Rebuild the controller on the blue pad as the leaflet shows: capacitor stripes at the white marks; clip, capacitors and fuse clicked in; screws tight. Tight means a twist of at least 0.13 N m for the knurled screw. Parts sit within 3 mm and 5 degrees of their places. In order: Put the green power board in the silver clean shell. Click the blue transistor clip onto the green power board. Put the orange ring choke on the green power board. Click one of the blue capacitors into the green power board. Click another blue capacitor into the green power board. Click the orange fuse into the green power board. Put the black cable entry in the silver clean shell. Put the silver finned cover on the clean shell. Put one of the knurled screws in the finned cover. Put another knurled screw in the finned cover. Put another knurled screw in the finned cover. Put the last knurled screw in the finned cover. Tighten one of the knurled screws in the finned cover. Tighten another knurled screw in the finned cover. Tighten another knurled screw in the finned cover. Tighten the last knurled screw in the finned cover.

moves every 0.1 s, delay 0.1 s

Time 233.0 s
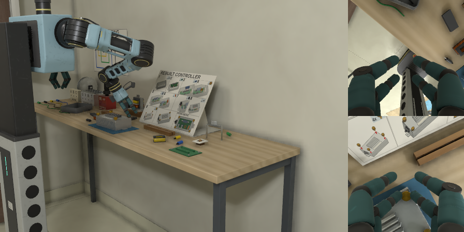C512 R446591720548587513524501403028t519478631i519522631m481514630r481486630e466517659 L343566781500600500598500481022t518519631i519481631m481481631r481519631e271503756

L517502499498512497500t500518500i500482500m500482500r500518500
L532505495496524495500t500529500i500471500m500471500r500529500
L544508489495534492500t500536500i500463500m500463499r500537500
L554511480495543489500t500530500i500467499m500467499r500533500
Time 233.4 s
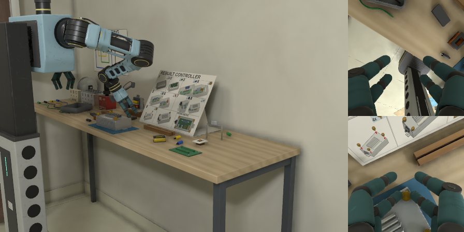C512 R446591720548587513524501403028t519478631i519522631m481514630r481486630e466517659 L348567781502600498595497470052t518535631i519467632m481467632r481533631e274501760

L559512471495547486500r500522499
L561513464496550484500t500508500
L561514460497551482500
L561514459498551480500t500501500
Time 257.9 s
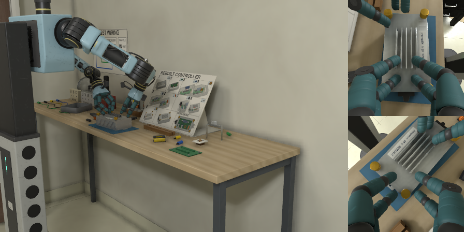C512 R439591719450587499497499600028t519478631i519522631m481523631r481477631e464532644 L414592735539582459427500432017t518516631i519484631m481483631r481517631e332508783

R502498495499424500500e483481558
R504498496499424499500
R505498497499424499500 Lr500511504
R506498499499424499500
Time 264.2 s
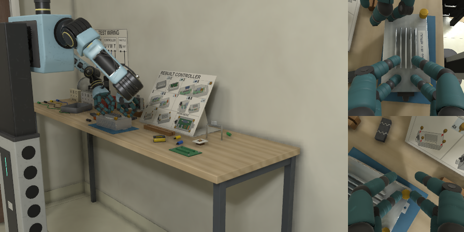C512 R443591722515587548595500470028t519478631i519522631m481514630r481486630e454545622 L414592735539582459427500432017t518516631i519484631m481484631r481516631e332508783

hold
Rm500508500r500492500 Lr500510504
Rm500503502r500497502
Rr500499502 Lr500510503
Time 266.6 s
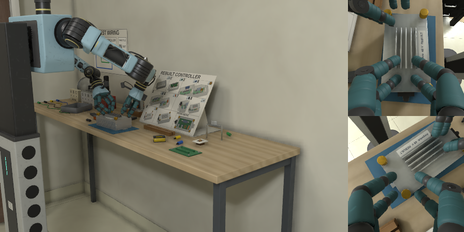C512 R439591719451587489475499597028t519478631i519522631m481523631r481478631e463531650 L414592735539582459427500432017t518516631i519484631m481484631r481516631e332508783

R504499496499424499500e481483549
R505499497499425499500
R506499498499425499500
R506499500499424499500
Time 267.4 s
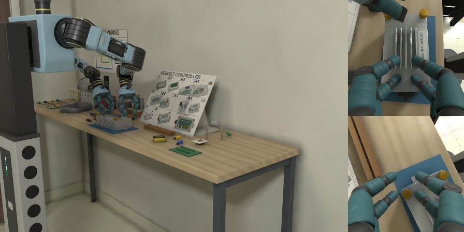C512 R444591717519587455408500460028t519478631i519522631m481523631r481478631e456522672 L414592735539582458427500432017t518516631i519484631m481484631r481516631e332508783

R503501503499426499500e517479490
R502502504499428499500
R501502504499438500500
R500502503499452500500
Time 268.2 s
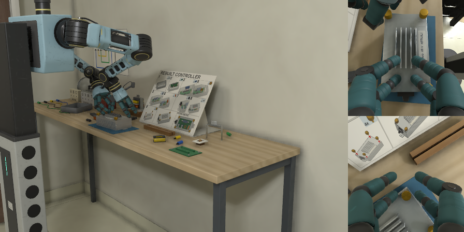C512 R446591720550586507514500401028t519478631i519522631m481523631r481478631e465511665 L414592735539582459427500432017t518516631i519484631m481484631r481516631e332508783

hold
hold
Rm500491501r500510500
Rm500483494r500517494
Rm500483494r500517494
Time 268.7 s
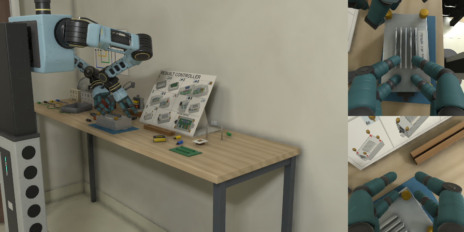C512 R446591720550586508515500401028t519478631i519522631m481519631r481482631e465511665 L414592735539582458427500432017t518516631i519484631m481484631r481516631e332508783

Rm500483493r500517493
Rm500483493r500517493
Lm500498501
Rr500516492
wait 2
R500500499500512501500
R500500498500525501500
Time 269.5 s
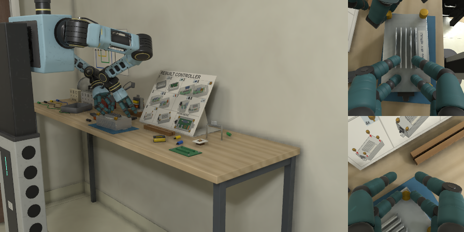C512 R446592720550586507514500401028t519478631i519522631m481514630r481486629e465511665 L414592735539582458427500432017t518516631i519484631m481484631r481516631e332508783

R500500497500544500500 Lr500512504
R499500496500559500500
R498500495500569500500
R496500495500573500500
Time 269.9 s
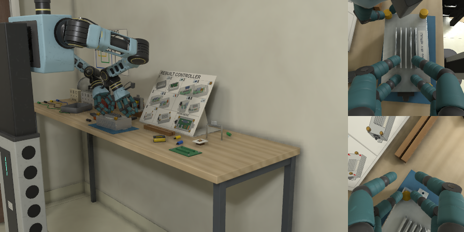C512 R446592718546587482464500407028t519478631i519522631m481515630r481486629e461515669 L414592735539582459427500432017t518516631i519484631m481484631r481516631e332508783

R495500496499575500500e484517509
R495500497499575500500e488514505
R494500498500575500500e495511498
R494500499500574500500e500513490
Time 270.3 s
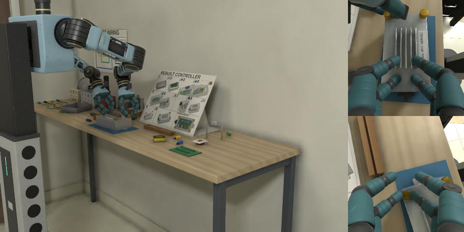C512 R444592716516587453406500467028t519478631i519522631m481515630r481486629e456522672 L414592735539582459427500432017t518516631i519484631m481484631r481516631e332508783

R494500500500574500500e506513483 Lm500497500r500512503
R495500502500574500500e511514474
R496500503500575500500e516514465
R496500504500575500500e518515456 Lm500497501
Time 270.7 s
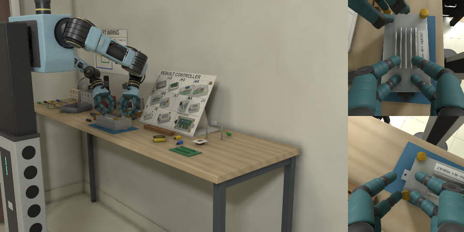C512 R441592716480587455408500540028t519478631i519522631m481514630r481486629e457526667 L414592735539582458427500432017t518516631i519484631m481484631r481516631e332508783

R497500504500575501500e518515448 Lr500512504
R499500505500575501500e516514442
R500500505500575501500
R501500505500575501500
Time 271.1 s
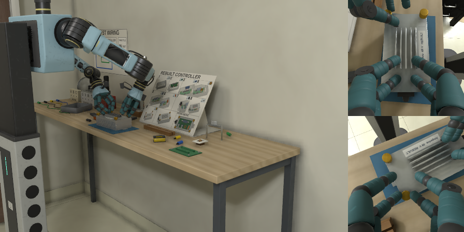C512 R439592719452587491481500598028t519478631i519522631m481514630r481486629e463531651 L414592735539582458427500432017t518516631i519484631m481484631r481516631e332508783

R502500505500575501500
R503500504500575501500
R504500503501575501500 Lm500497502
R505500503501574500500
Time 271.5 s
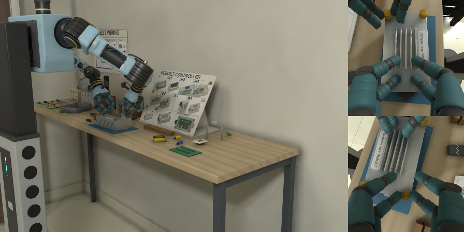C512 R440592722462587530563501578028t519478631i519522631m481514630r481486629e464534631 L414592735539582458427500432017t518516631i519484631m481484631r481516631e332508783

R505500502502574500500
R505500501502572500500
R504499500502563500500
R504499499502550500500e481522504 Lr500512505
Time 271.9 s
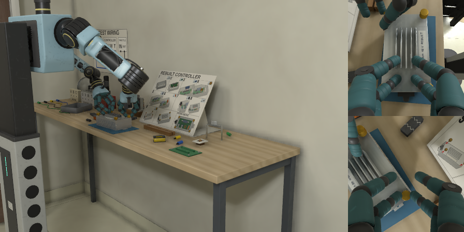C512 R442592723497587549600500505028t519478631i519522631m481514630r481486629e460539622 L414592735540582459427501431017t518516631i519484631m481484631r481516631e332508783

R502499499502531499500
hold
R500500500500505499500 Lr500512504
hold
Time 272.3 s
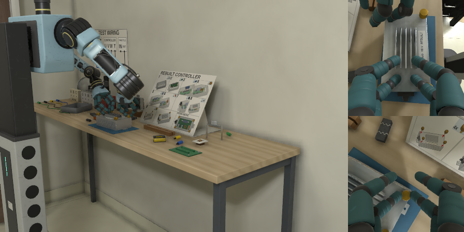C512 R444592723514586548596501471028t519478631i519522631m481514630r481486629e455544622 L414592735539582458427500432017t518516631i519484631m481484631r481516632e332508783

hold
R500500500500500500500
Rm500510499r500490499
Rm500508498r500492498
Rr500493498
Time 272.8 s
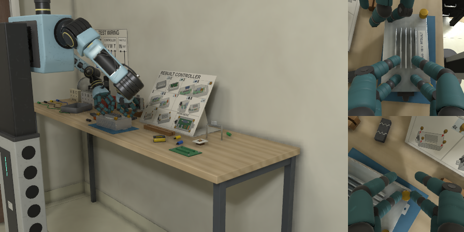C512 R444592723515587548595500470028t519478631i519522631m481514630r481486629e455545623 L414592735539582458427500432017t518516631i519484631m481484631r481516632e332508783

Rm500507500r500493500 Lr500513503
Rm500503502r500497503
R500500500m500501503r500500503
Rr500501503 Lm500497501
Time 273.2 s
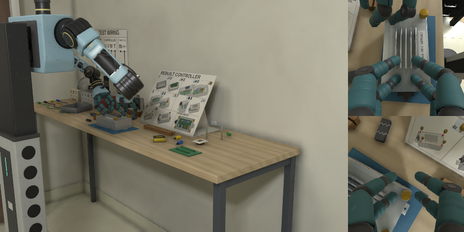C512 R444592723515587548595500470028t519478631i519522631m481523629r481476628e455545623 L414592735539582459427500432017t518516631i519484631m481484631r481516631e332508783

hold
Lm500496501
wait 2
R499499500500488500500
R498499500500475500500
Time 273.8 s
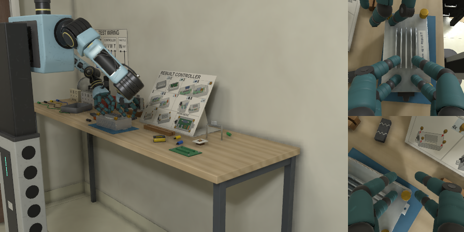C512 R444592723515587548595500470028t519478631i519522631m481523631r481477631e455545623 L414592735539582459427500432017t518516631i519484631m481484631r481516631e332508783

R496499499500456500500
R496498499500441500500 Lm500496501
R496497498500431500500
R497497499501427501500
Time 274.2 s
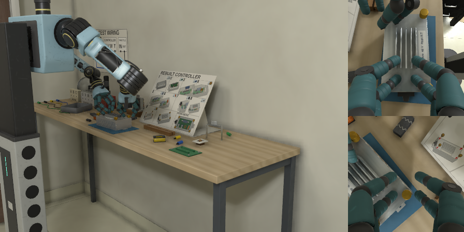C512 R442592723495587549599500511028t519478631i519522631m481523631r481477631e460539621 L414592735539582459427500432017t518516631i519484631m481484631r481516631e332508783

R497497498501425502500 Lm500496501
R496497498501425502500
R496497496501424502500
R497497496500424502500
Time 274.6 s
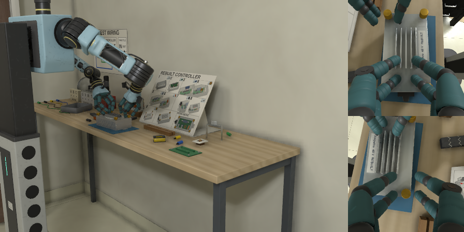C512 R440592721461587528558500581028t519478631i519522631m481523631r481477631e465533630 L414592735539582459427500432017t518516631i519484631m481484631r481516631e332508783

R499498495500424501500 Lr500512504
R500498495499424501500
R501498495499424500500e484483563 Lm500496502
R502498496499424500500e482481558
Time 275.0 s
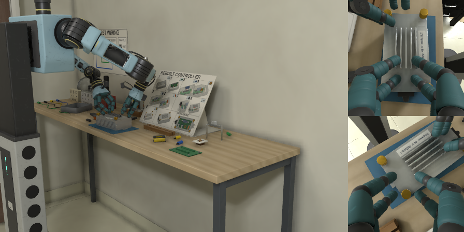C512 R440591719452587489476499597028t519478631i519522631m481523631r481477631e463531650 L414592735539582459427500432017t518516631i519484631m481484631r481516631e332508783

R504498496499424499500
R505498497499424499500
R506498498499425499500
R506499500499425499500
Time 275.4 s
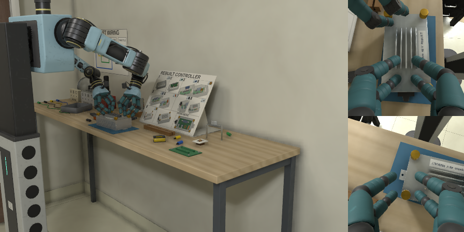C512 R441591716477587456410499544028t519478631i519522631m481523631r481477631e458526666 L414592735539582459427500432017t518516631i519484631m481484631r481516631e332508783

R506499501500425499500e497485514
R506499502500424499500e503483507 Lm500495502
R505499503500424499500e509482500
R504500503500425499500e513481495
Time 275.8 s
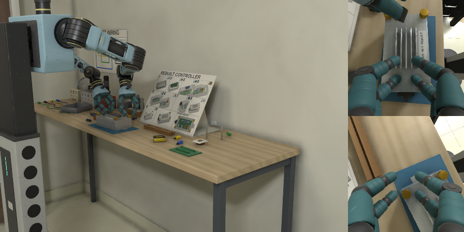C512 R444591717519587455408500460028t519478631i519522631m481523631r481477631e456521672 L414592735540582459427501432017t518516631i519484631m481484631r481516631e332508783

R503501504500426499500
R502501504499428499500 Lr500512505
R501502503499438499500
R500502503499452500500
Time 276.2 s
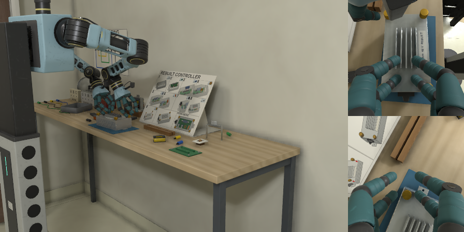C512 R446591719548587486471501404028t519478631i519522631m481523631r481477631e461515669 L414592735540582459427501431017t518516631i519484631m481484631r481516631e332508783

R500501502500470500500 Lm500495501
R500501501 Lr500513504
hold
hold
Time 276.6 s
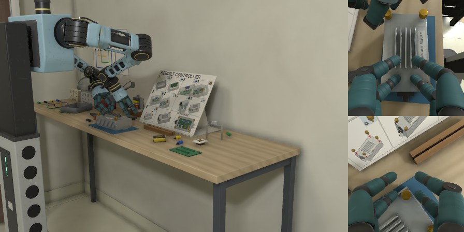C512 R446591720550586507513500401028t519478631i519522631m481523631r481477631e465511665 L414592735539582459427500432017t518516631i519484631m481483632r481515632e332508783

Lm500497501
Lr500513503
Rm500490500r500510500 Lm500498501
Rm500483494r500517494
Rm500483494r500517494 Lr500513503
Rm500483493r500517493 Lm500498501
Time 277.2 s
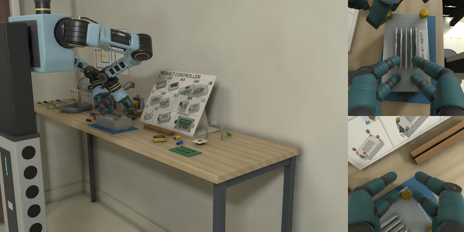C512 R446592720550586508515500401028t519478631i519522631m481516631r481484630e465511665 L414592735539582459427500432017t518516631i519484631m481483631r481516631e332508783

Rm500483493r500517493
hold
hold
Rr500516492
Lr500511504
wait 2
R500499499500511501500
R500499498500525501500 Lm500498500
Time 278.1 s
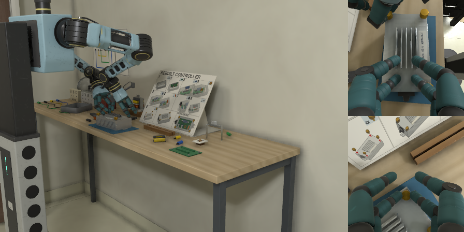C512 R446592720550586508515500401028t519478631i519522631m481514630r481486629e465511665 L414592735540582459427501431017t518516631i519484631m481483631r481517631e332507783

R499500497500544500500 Lr500511503
R499500496500559500500
R497499496499569500500
R497499496500573500500e481519514 Lm500499501
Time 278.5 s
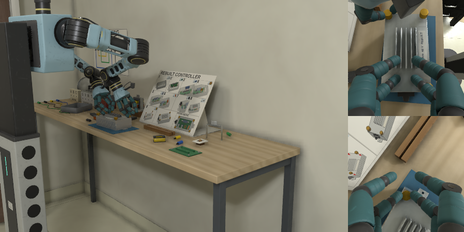C512 R446592718546587482464500407028t519478631i519522631m481515630r481486629e461515669 L414592735539582459427500432017t518516631i519484631m481483631r481516631e332508783

R496499496500575500500e485516510
R495499497500575500500 Lm500500501r500511504
R494500498500575500500
R494500500500575500500
